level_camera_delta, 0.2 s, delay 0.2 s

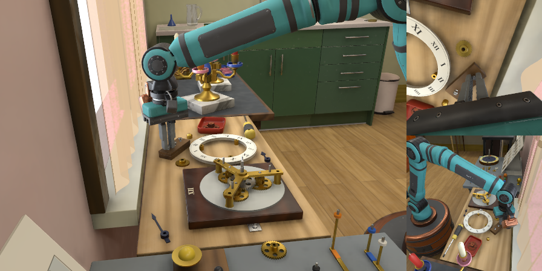R -107 380 838, 0 100 0, -85 0 -52, 9. Camera 417, -1 39 92, 100 3 0

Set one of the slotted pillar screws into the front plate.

R501478499500500500491
